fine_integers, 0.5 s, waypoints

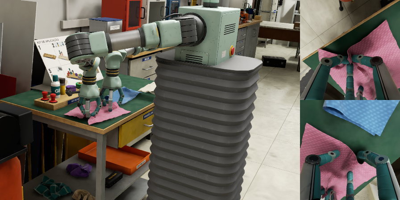R 440 68 817, 0 0 -100, -100 0 0, 62, tips 0 -37 146, 26 14 145, -44 25 146. L 442 239 814, 0 0 -100, 100 0 0, 7, tips 0 13 142, 6 -4 139, -12 -7 140. Base. Camera -469 1428 1382, 44 -85 -31, -88 -48 6
44023,6751,81661,22237,-22162,6,6248,0,-3730,14589,2604,1443,14533,-4391,2526,14587,44153,23924,81418,22221,22159,-18,670,0,1266,14219,572,-446,13916,-1224,-708,14027,0,0,0

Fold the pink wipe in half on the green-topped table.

44023,6751,81461,22210,-22223,-74,92,0,-1632,14236,641,336,14033,-1606,896,14191,44136,24167,81283,22223,22165,50,0,0,-100,13688,-605,389,13290,244,138,13365,0,-36,-2
